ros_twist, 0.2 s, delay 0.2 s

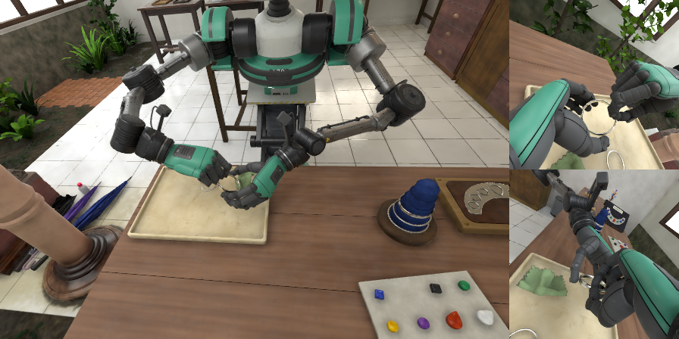R 576 -127 102, -9 32 -94, 13 94 30, 0, tips 18 41 106, 19 54 108, 6 45 63, -10 43 56, -22 42 51. L 580 -104 87, -7 -93 -35, -99 4 11, 51, tips 15 -13 124, 21 -80 125, 4 -80 126, -13 -80 122, -28 -82 109. Base. Camera 951 39 515, -70 -14 -70, -11 99 -9

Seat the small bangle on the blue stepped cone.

right_twist: {linear: {x: 0.000, y: 0.000, z: 0.000}, angular: {x: 0.00, y: 0.00, z: 0.00}}
right_gripper: {position: 0.000}
right_thumb: {thumb_x: 0.000, thumb_y: 0.000, thumb_z: 0.000}
right_index: {index_x: 0.000, index_y: 0.000, index_z: 0.000}
right_middle: {middle_x: 0.000, middle_y: 0.000, middle_z: 0.000}
right_ring: {ring_x: 0.000, ring_y: 0.000, ring_z: 0.000}
right_little: {little_x: 0.000, little_y: 0.000, little_z: 0.000}
left_twist: {linear: {x: 0.000, y: 0.000, z: 0.000}, angular: {x: 0.00, y: 0.00, z: 0.00}}
left_gripper: {position: 0.052}
left_thumb: {thumb_x: 0.000, thumb_y: 0.000, thumb_z: 0.000}
left_index: {index_x: 0.000, index_y: 0.000, index_z: 0.000}
left_middle: {middle_x: 0.000, middle_y: 0.000, middle_z: 0.000}
left_ring: {ring_x: 0.000, ring_y: 0.000, ring_z: 0.000}
left_little: {little_x: 0.000, little_y: 0.000, little_z: 0.000}
cmd_vel: {linear: {x: 0.000, y: 0.000}, angular: {z: 0.00}}
